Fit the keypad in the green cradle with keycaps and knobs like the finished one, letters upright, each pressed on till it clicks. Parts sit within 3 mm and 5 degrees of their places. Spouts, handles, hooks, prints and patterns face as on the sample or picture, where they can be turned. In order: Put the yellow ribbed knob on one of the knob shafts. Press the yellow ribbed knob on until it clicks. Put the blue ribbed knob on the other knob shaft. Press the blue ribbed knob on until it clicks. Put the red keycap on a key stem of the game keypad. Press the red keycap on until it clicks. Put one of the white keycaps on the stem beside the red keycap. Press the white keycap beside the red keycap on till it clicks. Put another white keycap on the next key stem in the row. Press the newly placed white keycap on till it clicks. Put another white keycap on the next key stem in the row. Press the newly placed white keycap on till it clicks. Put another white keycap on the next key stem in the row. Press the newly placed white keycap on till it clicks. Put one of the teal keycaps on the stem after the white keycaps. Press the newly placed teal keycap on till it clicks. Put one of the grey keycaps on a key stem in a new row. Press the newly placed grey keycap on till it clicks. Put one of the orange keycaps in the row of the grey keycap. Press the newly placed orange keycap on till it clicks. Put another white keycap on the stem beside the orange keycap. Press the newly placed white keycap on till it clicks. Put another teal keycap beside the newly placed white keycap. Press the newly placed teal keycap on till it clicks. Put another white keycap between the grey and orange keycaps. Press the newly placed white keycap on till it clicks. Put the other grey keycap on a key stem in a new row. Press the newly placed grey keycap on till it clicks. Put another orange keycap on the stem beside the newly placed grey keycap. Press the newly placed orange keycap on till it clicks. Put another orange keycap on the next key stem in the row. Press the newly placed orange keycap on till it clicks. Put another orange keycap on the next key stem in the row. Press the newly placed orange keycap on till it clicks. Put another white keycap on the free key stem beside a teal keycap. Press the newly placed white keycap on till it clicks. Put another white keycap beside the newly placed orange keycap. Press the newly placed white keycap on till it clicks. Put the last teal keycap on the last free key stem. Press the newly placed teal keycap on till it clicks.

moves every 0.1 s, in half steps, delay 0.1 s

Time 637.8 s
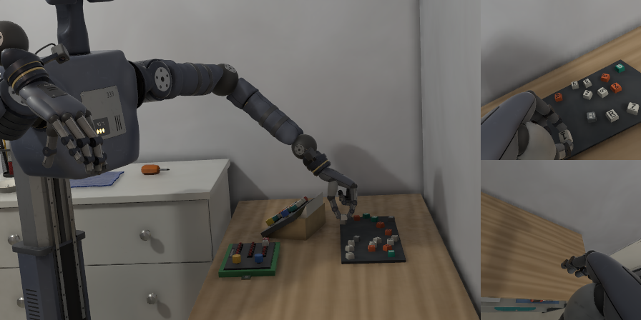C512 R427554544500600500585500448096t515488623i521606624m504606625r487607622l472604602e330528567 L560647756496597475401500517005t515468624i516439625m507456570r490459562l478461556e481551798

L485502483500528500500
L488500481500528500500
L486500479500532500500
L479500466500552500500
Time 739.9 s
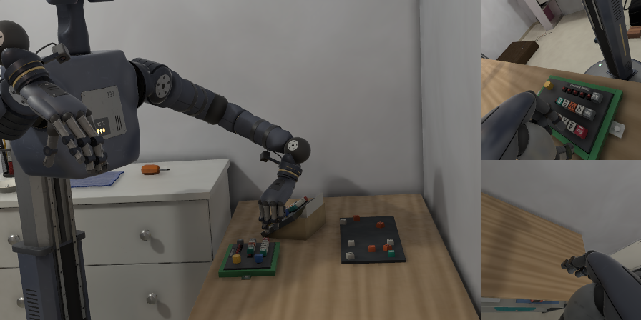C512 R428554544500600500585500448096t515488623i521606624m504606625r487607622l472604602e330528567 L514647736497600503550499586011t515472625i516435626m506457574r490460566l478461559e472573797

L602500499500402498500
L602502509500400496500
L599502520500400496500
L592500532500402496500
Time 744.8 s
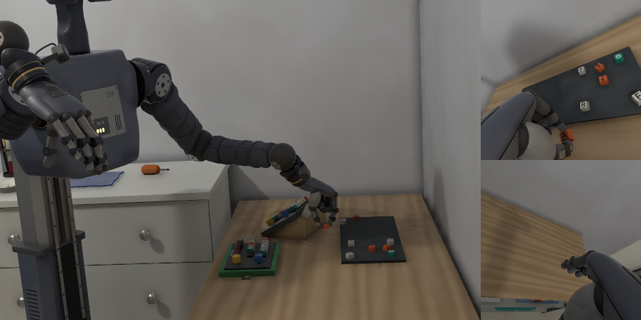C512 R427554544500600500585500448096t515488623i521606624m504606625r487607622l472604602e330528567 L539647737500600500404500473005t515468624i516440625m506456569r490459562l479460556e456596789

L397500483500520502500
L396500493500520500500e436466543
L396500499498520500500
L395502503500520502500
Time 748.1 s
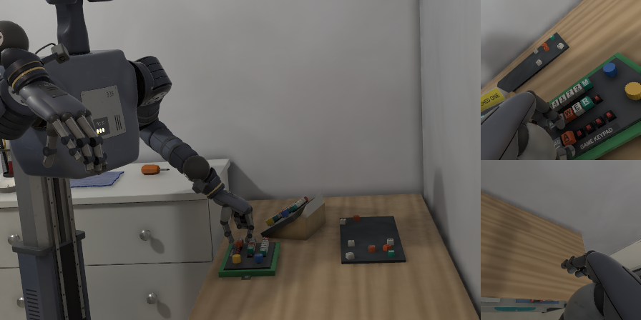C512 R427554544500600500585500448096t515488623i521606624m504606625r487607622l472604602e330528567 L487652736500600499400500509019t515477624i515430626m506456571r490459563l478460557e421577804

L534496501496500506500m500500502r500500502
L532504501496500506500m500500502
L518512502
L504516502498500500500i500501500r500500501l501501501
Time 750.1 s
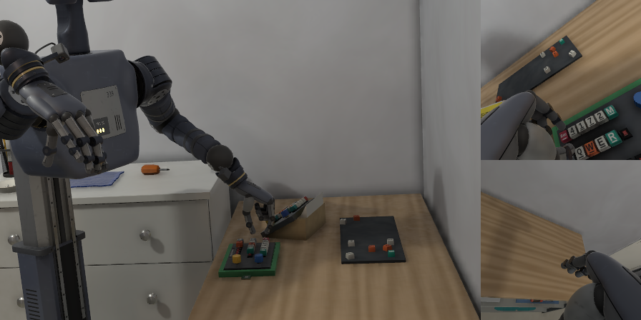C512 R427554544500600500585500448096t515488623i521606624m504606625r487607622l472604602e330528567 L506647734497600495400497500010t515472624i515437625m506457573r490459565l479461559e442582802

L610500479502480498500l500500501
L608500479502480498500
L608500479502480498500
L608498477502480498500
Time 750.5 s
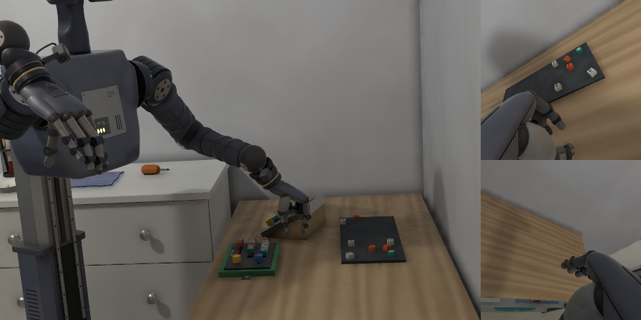C512 R428554544500600500585500448096t515488623i521606624m504606625r487607622l472604602e330528567 L530647730498600497401497485012t515472625i515435626m506457574r490460566l479461560e459593790

L608498477502480498500
L610498479502480498500
L610498479502480498500e571520422
L608498479502480498500e571510418
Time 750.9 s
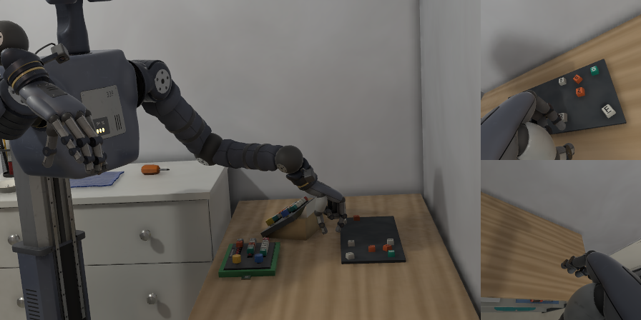C512 R427554544500600500585500448096t515488623i521606624m504606625r487607622l472604602e330528567 L554647725498600498405498470011t515472625i515435626m506457574r490460566l479461560e474600773

L608498479502480498500e570504412
L604504479502480496500e566498409
L594514480502482496500
L563528487500488498500
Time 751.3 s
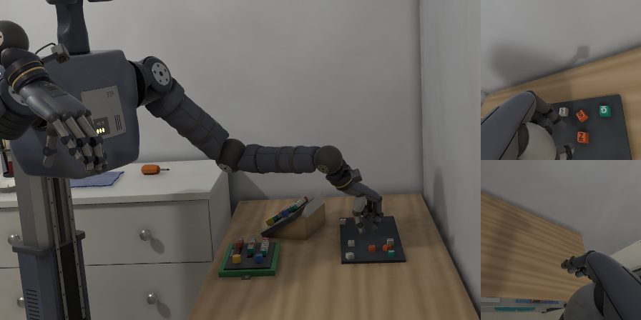C512 R427554544500600500585500448096t515488623i521606624m504606625r487607622l472604602e330528567 L577648720499600500410499456011t515472625i515435626m506457574r490460566l479461560e489600753

L530536497
L508526501
hold
L500500502
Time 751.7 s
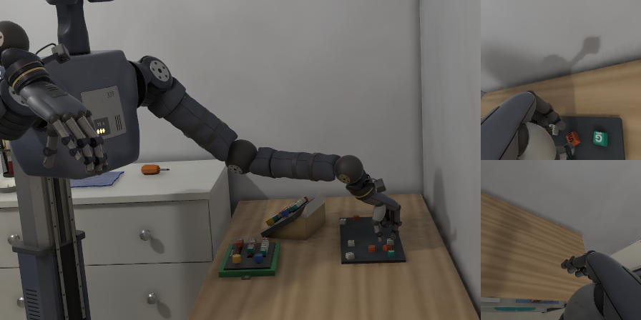C512 R427554544500600500585500448096t515488623i521606624m504606625r487607622l472604602e330528567 L583653719499600500412499453011t515472625i515435626m506457574r490460566l479461560e491599748

hold
hold
hold
L500510500
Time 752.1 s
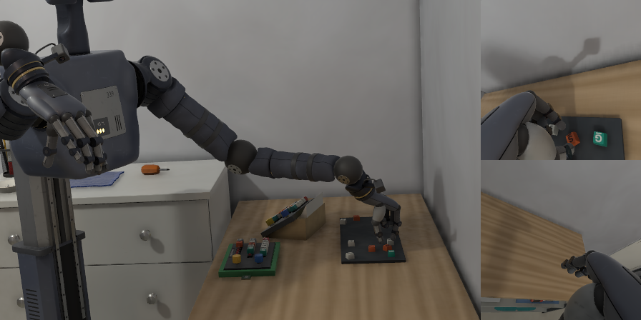C512 R427554544500600500585500448096t515488623i521606624m504606625r487607622l472604602e330528567 L583653719500600500412500453011t515472625i515435626m506457574r490460566l479461560e491599748

L500520500
L500524500
L500520500
L500512500
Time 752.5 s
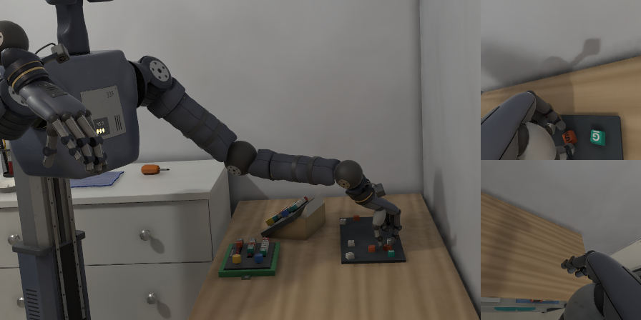C512 R427554544500600500585500448096t515488623i521606624m504606625r487607622l472604602e330528567 L583657719500600500412500453011t515472625i515435626m506457574r490460566l479461560e490600747

hold
hold
hold
Lt500494500i500505500
hold
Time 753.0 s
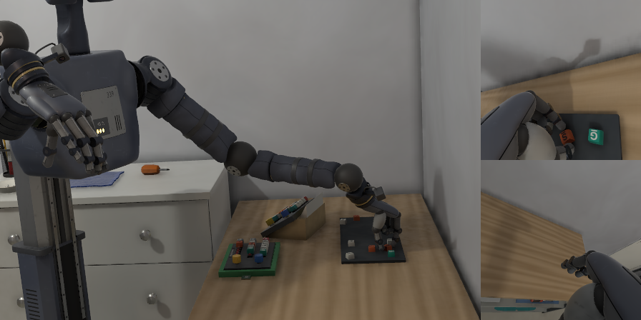C512 R427554544500600500585500448096t515488623i521606624m504606625r487607622l472604602e330528567 L583658719500600500412500453011t515472625i515435626m506457574r490460566l479461560e490600747

Lt500494500i501506500
Lt500499500i500503500
Lt500496498i500505498m500500499r500500499l500500499
Lm500500497r500500497l500500498
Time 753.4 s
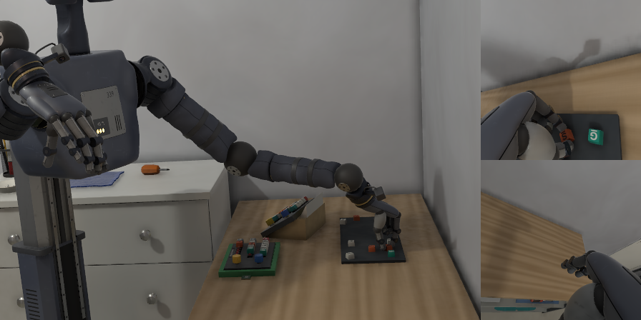C512 R427554544500600500585500448096t515488623i521606624m504606625r487607622l472604602e330528567 L583658719500600500412500453005t515468625i515439626m506457574r490460566l479461560e490600747

L500490500t500493499i501505499l500500497
L500470500m500500497r500500497
L488452503500514500500
L465446507500538500500
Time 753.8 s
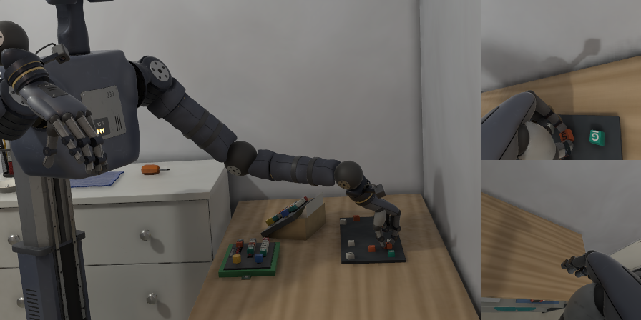C512 R427554544500600500585500448096t515488623i521606624m504606625r487607622l472604602e330528567 L583654719500600499411500454004t515467625i516439626m506456571r490460563l478461557e490600750

L439458509500564500500
L421478511500586500500e449466632
L411494513500598500500e452440636
L407500510500602502500
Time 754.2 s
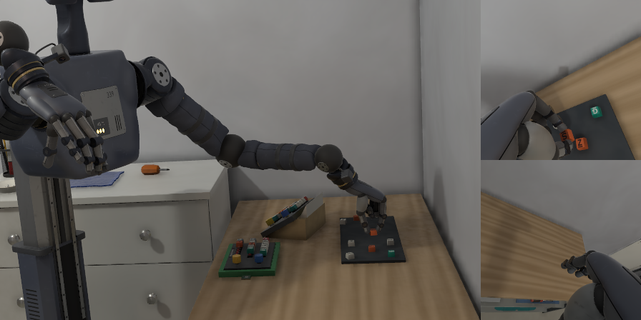C512 R427554544500600500585500448096t515488623i521606624m504606625r487607622l472604602e330528567 L569647721500600501400500504004t515467625i516439626m507456570r491460562l478461556e480593776

L411502509498598502500
L419500507498588502500
L425500508498582502500
L429500510498578502500
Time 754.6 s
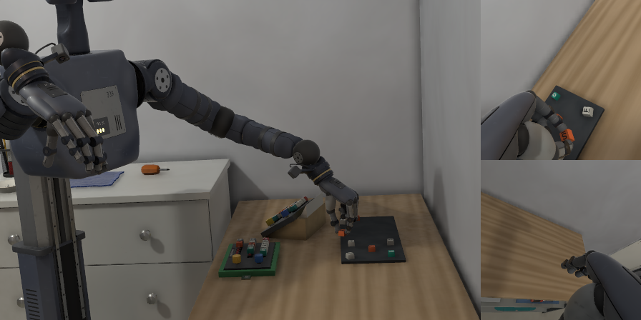C512 R427554544500600500585500448096t515488623i521606624m504606625r487607622l472604602e330528567 L550647723500600501426500567004t515467625i516439626m507456570r491460562l478461556e478574793

L433500510498576502500t502495498i501506498m500500499l501499499
L429502510500580502500
L421502511500590500500
L413500511498598500500
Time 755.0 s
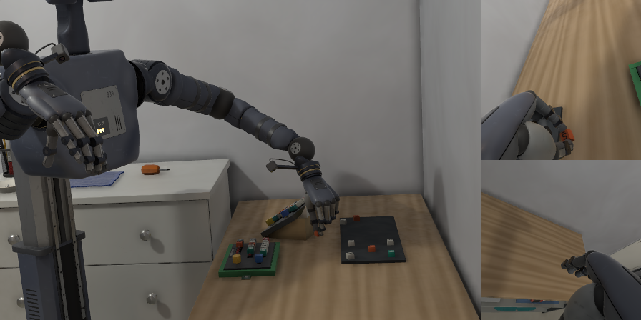C512 R427554544500600500585500448096t515488623i521606624m504606625r487607622l472604602e330528567 L535647725500600501477499597004t516467625i516440626m507456570r491460562l479460556e477567797

L409500510498600502500
L407500510500602502500
L409500512500602502500
L409500512500602502500
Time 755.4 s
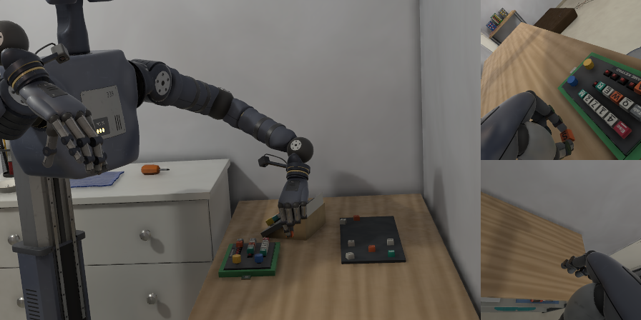C512 R427554544500600500585500448096t515488623i521606624m504606625r487607622l472604602e330528567 L515647728501600500550499587004t516467625i516440626m507456569r491460562l479460556e477569796

L409502510500602502500
L409502510502602502500
L411500511502600502500
L423506510500586502500
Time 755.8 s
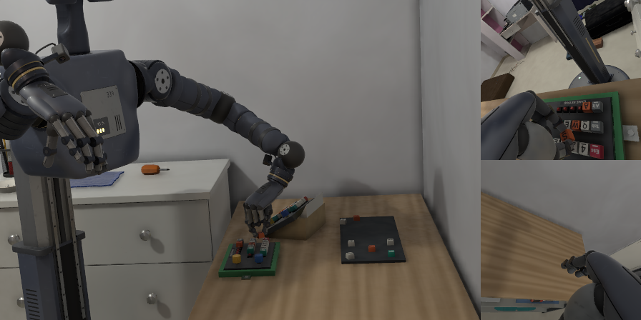C512 R427554544500600500585500448096t515488623i521606624m504606625r487607622l472604602e330528567 L495647730501600500596499529004t516467625i516440626m507456569r491460562l479460556e479573793

L449520508500558500500
L474526504502532500500
L490516501
L498504500
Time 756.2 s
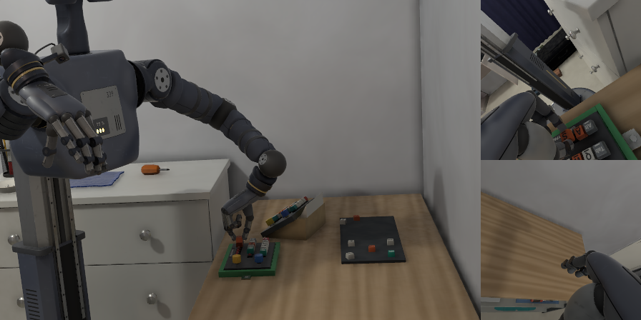C512 R427554544500600500585500448096t515488623i521606624m504606625r487607622l472604602e330528567 L485651731500600500600500491004t516467625i516440626m507456569r491460562l479460556e478577791

hold
hold
L498506498500502500500
L498512498500504500500
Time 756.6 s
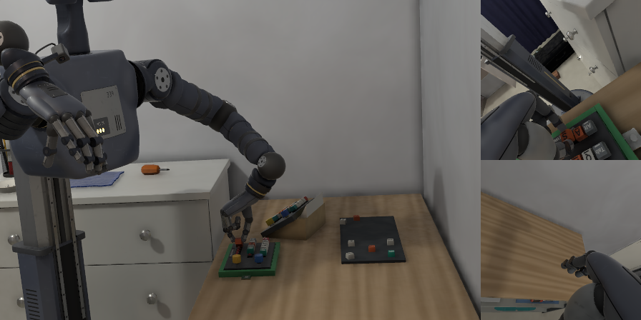C512 R427554544500600500585500448096t515488623i521606624m504606625r487607622l472604602e330528567 L485651731500600500600500490004t516467625i516440626m507456569r491460562l479460556e478577791

L500514498
L502512500500502500500
L500510500
L498508500
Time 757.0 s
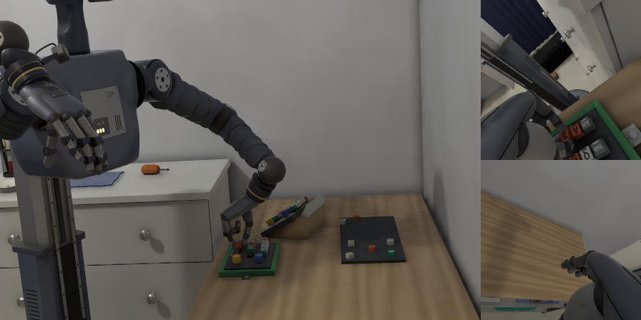C512 R427554544500600500585500448096t515488623i521606624m504606625r487607622l472604602e330528567 L485654731500600500599500489004t516467625i516440626m507456569r491460562l479460556e478579790

L498506500t499494499
hold
hold
L500502500t500497499i500502499
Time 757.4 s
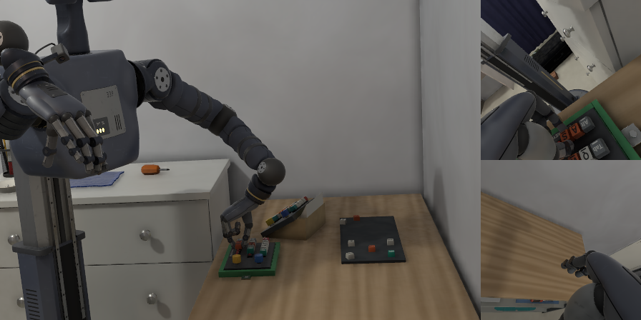C512 R427554544500600500585500448096t515488623i521606624m504606625r487607622l472604602e330528567 L485654731500600500599500489004t516468625i516440626m507456569r491460562l479460556e478580790

Lt501500500i500500501
Lt500502500i500499500
L500500500t500503500i500498500
Lt500504500i500496499
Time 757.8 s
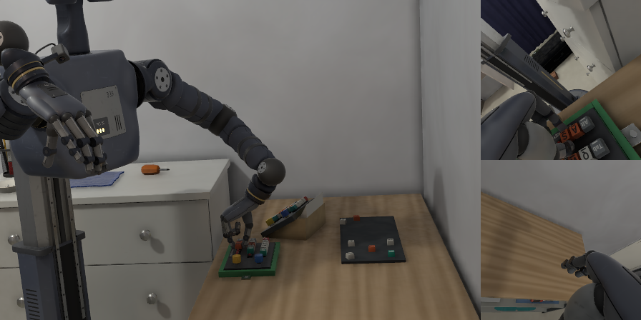C512 R427554544500600500585500448096t515488623i521606624m504606625r487607622l472604602e330528567 L485654731500600500599500489007t516470625i516438626m507456569r491460562l479460556e478580790

L500498500t500507500i499492500m500500501r500500501l500500501
L498490500t499508500i499491500m500500502r500500502l500500502
L496480502m500501503l500501502
L486478503502500498500t499506499m500500502r500500502l500501502
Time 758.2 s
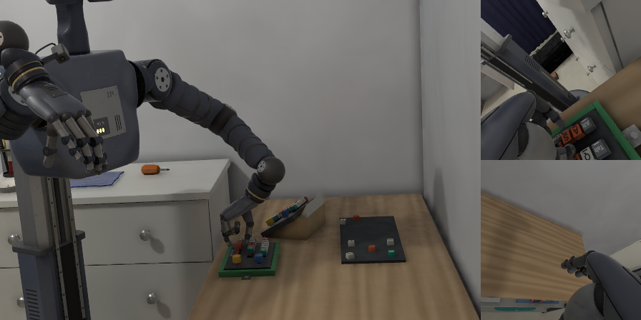C512 R427554544500600500585500448096t515488623i521606624m504606625r487607622l472604602e330528567 L485652731500600500599500489019t515477625i515429626m507457571r491460564l479460557e478578790

L474484502506500499500t500502499m500500502r500500502
L470496501506500499500m500500502l500500502
L472504500506500499500t500499500
L482512500
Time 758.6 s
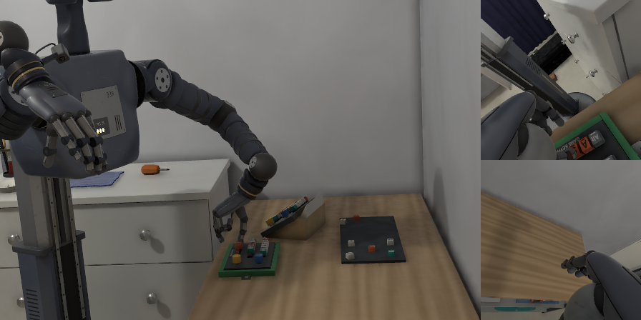C512 R427554544500600500585500448096t515488623i521606624m504606625r487607622l472604602e330528567 L479651731502600504599499488021t515479624i515428626m507457574r491460566l479461559e478577791

L494516501
L500518502
L500522502
L498526504
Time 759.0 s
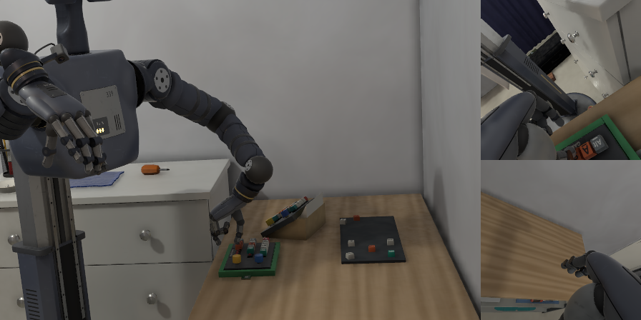C512 R427554544500600500585500448096t515488623i521606624m504606625r487607622l472604602e330528567 L478652731503600505599497488020t516477623i515428626m507457574r491460566l479461560e477578791

L498532506t499501501
L499532506
Lt498501502
hold
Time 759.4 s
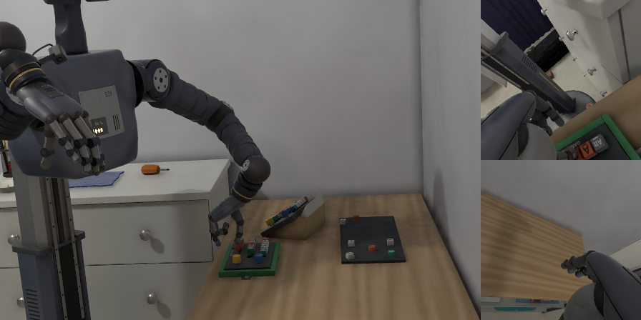C512 R427555543500600500585500448096t515488623i521606624m504606625r487607622l472604602e330528567 L478652731505600505599495488020t516478623i515428626m507457574r491460566l479461560e477577792

hold
L499510506t499498501i500506499
L505490506501496508500i500506500
L532474505499478508500t500495500i500505500
L560466501500458504500t500495500
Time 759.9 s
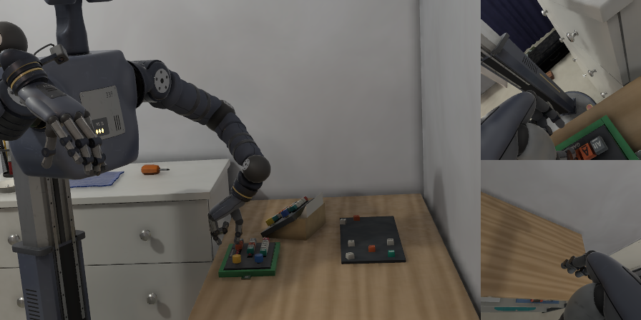C512 R427555544500600500585500448096t515488623i521606624m504606625r487607622l472604602e330528567 L478652732504600505599497489018t515477625i515432625m507457574r491460566l479461560e477577792

L584476501500440502500t500497499i500504499
L602490503498428502500t500497499i500505499m500499498r499500498l500500498
L612500503498422500500i500502500m500499500r499500500l501500500
L612502505498422500500t500498500i500502500m500500499r500500499l500500499
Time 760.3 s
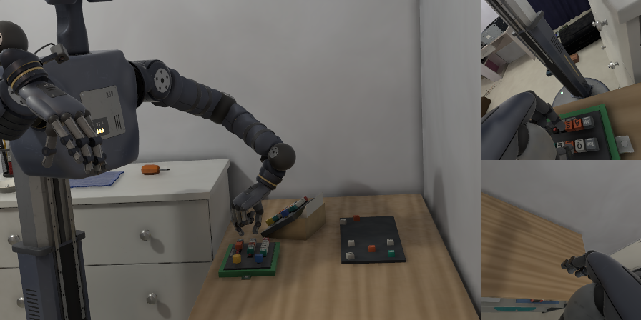C512 R427554544500600500585500448096t515488623i521606624m504606625r487607622l472604602e330528567 L498647732499600505592499538010t515472624i515437625m507456573r490460565l479461559e479571794

L610500505498422498500t500498500m500500498r500500498l500500498
L608500505500422498500t500500501i500497500m499500501r500500501l500500501
L608500505500420498500
L609502511500420496500
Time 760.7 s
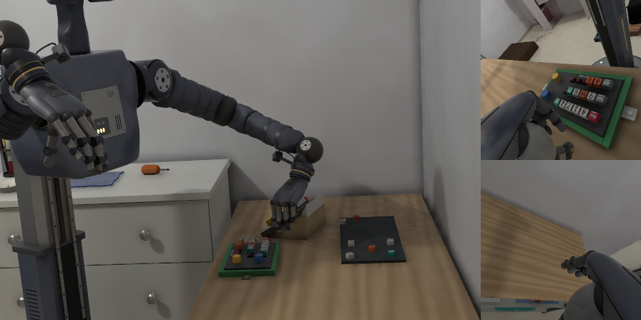C512 R427554544500600500585500448096t515488623i521606624m504606625r487607622l472604602e330528567 L522647733497600503555499584010t515471624i515437625m506456573r490460565l479461559e480574792

L604502527500416496500m500500501
L599502542500412496500
L587500562500412496500
L574500576500412496500
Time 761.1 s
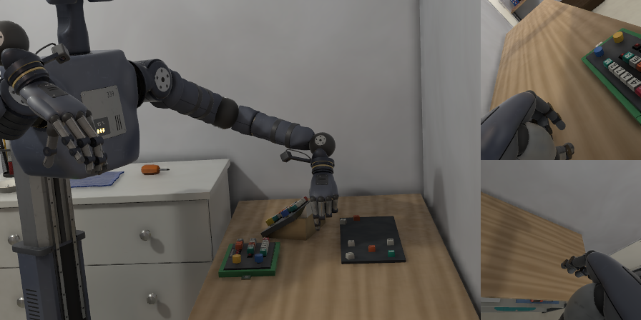C512 R428554544500600500585500448096t515488623i521606624m504606625r487607622l472604602e330528567 L542647738497600501502499600011t515471625i515435625m506456574r490460566l479461560e479575792

L561500587500416496500
L552502595502420498500e486456527
L548502598502422498500
L546502600502422498500
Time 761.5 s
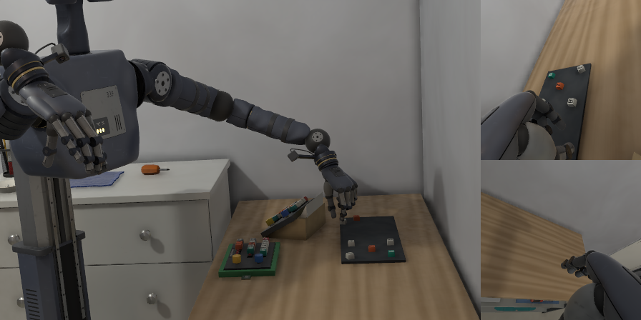C512 R427554544500600500585500448096t515488623i521606624m504606625r487607622l472604602e330528567 L558647759498600499436499577011t515471625i515435625m506456575r490460566l479461560e476566798

L546500598502422498500
L546502596504422498500
L544508594504426498500
L541514586502432498500
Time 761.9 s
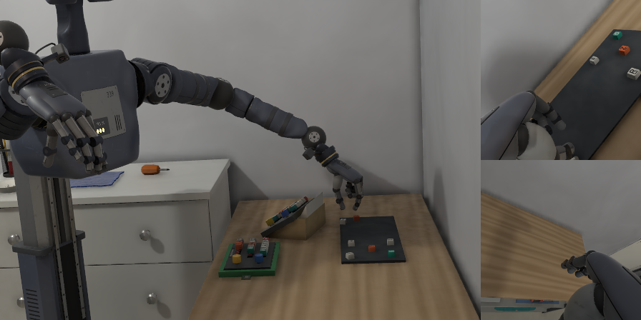C512 R427554544500600500585500448096t515488623i521606624m504606625r487607622l472604602e330528567 L569647781499600499404499528011t515471625i515435625m506456575r490460566l479461560e478561798

L527528556502454498500
L512538525502478500500
L501530508
hold
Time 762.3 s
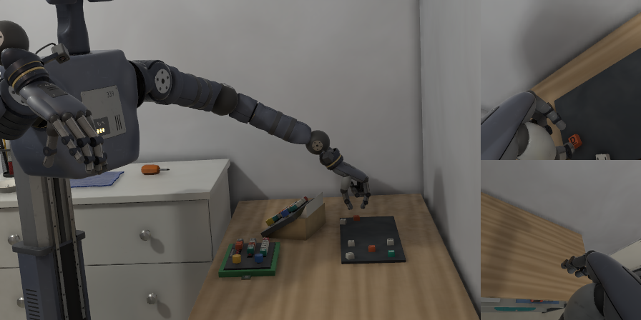C512 R427554544500600500585500448096t515488623i521606624m504606625r487607622l472604602e330528567 L574653791500600499400500499011t515471625i515435625m506456575r490460566l479461560e479568795

L500500498
hold
L500502498
L498512498
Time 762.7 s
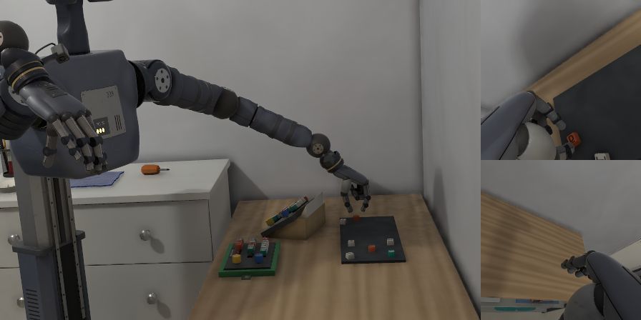C512 R427554544500600500585500448096t515488623i521606624m504606625r487607622l472604602e330528567 L574653791500600500400500500011t515471625i515435625m506456575r490460566l479461560e479568795

L498520498
L498522500500498500500
L500520500
L500512500
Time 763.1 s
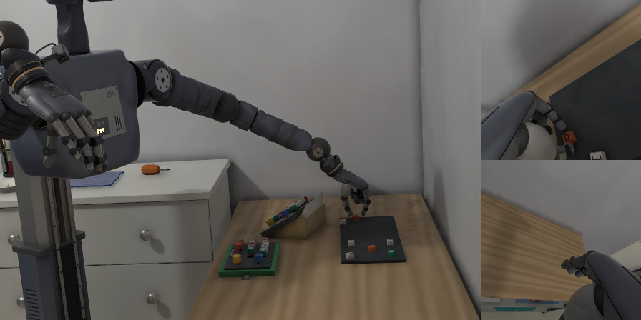C512 R427554544500600500585500448096t515488623i521606624m504606625r487607622l472604602e330528567 L574657791500600500400500499011t515471625i515435625m506456575r490460566l479461560e480571793

L498506500
hold
hold
Lt500495500i500503500
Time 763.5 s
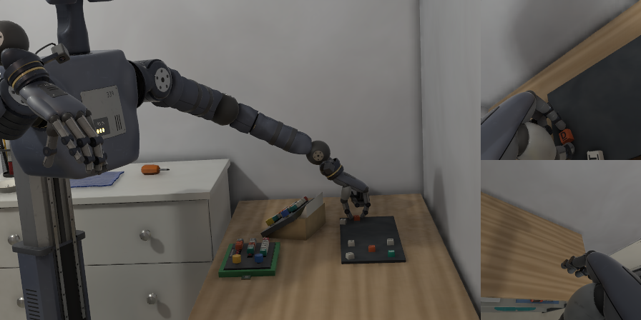C512 R427554544500600500585500448096t515488623i521606624m504606625r487607622l472604602e330528567 L573658791500600500400500499011t515471625i515435625m506456575r490460566l479461560e480572793

Lt500494500i500504500
Lt500494500i500504500
Lt500495500i500504500
Lt500497499i500503499m500500499l500500499
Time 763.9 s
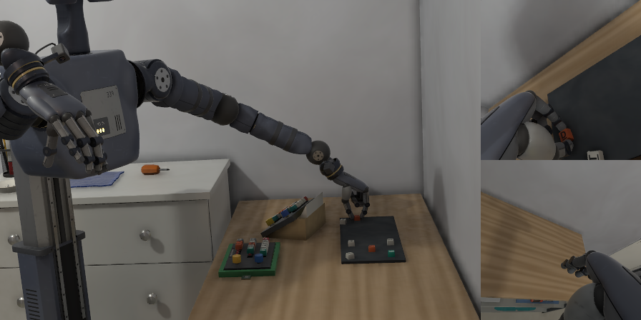C512 R427554544500600500585500448096t515488623i521606624m504606625r487607622l472604602e330528567 L573658791500600500400500499004t515466625i515438626m506456574r490460566l479461560e480572793

Lm500500497r500500498l500500498
L500496500r500500497l501500497
L500478500t500496498m500500497
L498456496t500496499r500499498l500499498
L486446473
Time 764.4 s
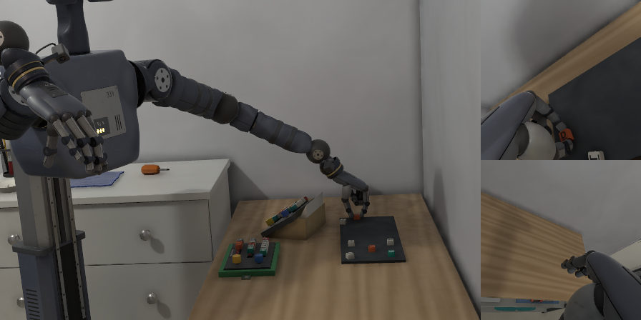C512 R428554544500600500585500448096t515488623i521606624m504606625r487607622l472604602e330528567 L573655791500600500400500499004t515466624i515438625m506456571r490460563l479461557e479567795

L474448446500502500500
L461470420500504500500
L454490404
L450500397498502500500
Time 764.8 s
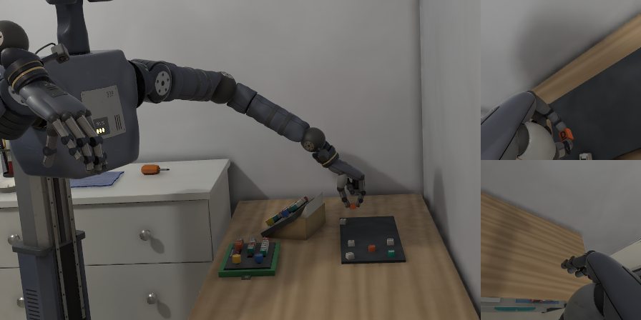C512 R427554544500600500585500448096t515488623i521606624m504606625r487607622l472604602e330528567 L567647778500600500400500501004t515466624i515438625m506456571r490459562l478460556e479554799

L452502398
L452500400500502500500
L450500399
L442500405500502502500
